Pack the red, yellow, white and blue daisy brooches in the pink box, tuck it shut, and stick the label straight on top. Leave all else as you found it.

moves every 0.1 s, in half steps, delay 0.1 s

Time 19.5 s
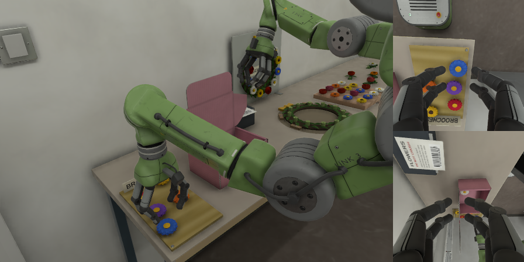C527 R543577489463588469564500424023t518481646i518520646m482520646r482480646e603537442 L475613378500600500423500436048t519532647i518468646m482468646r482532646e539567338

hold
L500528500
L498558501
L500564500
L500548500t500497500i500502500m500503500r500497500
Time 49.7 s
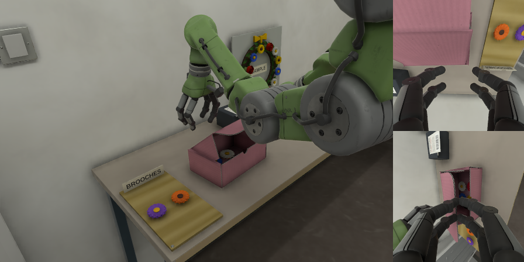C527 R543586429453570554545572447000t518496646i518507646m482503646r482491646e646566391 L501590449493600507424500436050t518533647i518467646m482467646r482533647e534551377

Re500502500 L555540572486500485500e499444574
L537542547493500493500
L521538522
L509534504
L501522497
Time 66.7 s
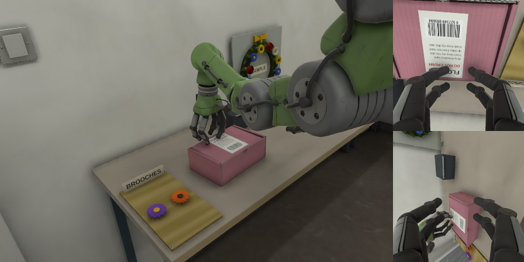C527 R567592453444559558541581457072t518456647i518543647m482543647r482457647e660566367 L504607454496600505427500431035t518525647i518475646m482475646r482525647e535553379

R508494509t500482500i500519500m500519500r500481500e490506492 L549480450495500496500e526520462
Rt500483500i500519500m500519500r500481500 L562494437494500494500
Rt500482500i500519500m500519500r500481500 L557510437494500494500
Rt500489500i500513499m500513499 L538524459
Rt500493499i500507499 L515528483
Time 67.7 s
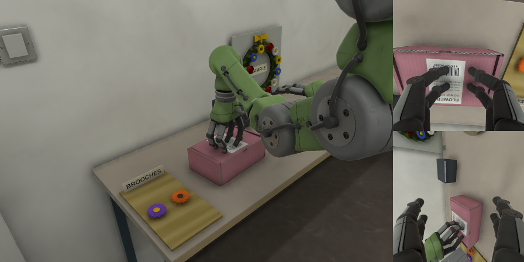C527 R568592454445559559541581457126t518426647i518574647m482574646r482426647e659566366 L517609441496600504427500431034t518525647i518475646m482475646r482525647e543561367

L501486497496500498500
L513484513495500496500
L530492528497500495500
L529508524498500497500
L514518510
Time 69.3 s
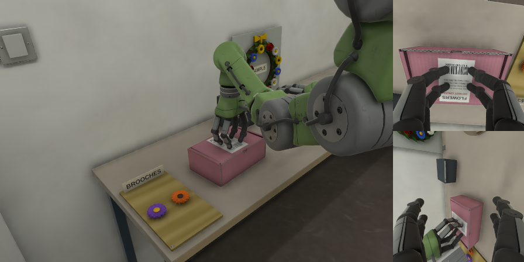C527 R568592454445559559541581457126t518426647i518574647m482574646r482426647e659566366 L519605444498600503427500431036t518526647i518474647m482474646r482525647e542558369

L423442423t500516500i500483500m500483500r500517500
L417452418t500518500i500482500m500481500r500519500
L416462420t500518500i500481500m500481500r500519500
L420468423t500518500i500481500m500481500r500519500
L436478436t500518500i500481500m500481500r500519500
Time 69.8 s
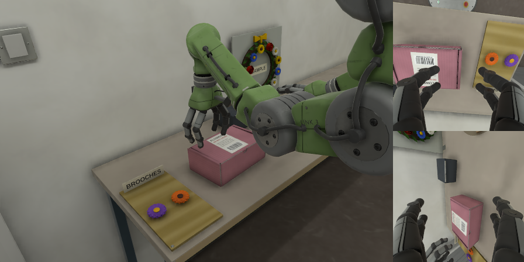C527 R568592454445559559541581457126t518426647i518574647m482574646r482426647e659566366 L499592424498600504427501431085t518551647i518450647m482450647r482550647e536554358

L454486453t500516500i500481500m500481500r500519500
L474492474t500514499i500485499m500485499r500515499
L491496489
Lt500505500m500497500
hold
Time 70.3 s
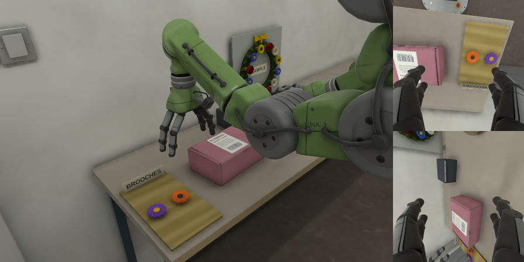C527 R568592454445559559541581457126t518426647i518574647m482574646r482426647e659566366 L491589416498600503427500431126t518573646i518427647m482427646r482573646e535553356

L502498499r500501500
Lt500499500
hold
hold
hold
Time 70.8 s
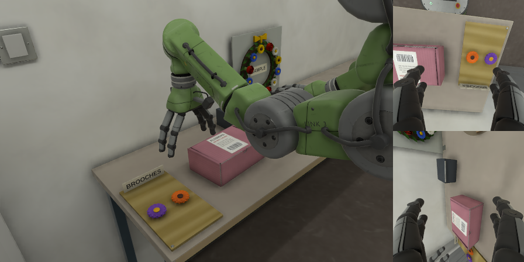C527 R568592454445559559541581457126t518426647i518574647m482574646r482426647e659566366 L491589416498600503427500431126t518574647i518426647m482426647r482574646e535553356

hold
hold
hold
hold
hold
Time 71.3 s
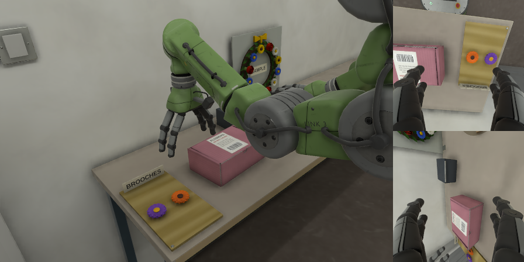C527 R568592454445559559541581457126t518426647i518574647m482574646r482426647e659566366 L491589416498600503427500431126t518574647i518426647m482426647r482574646e535553356

done
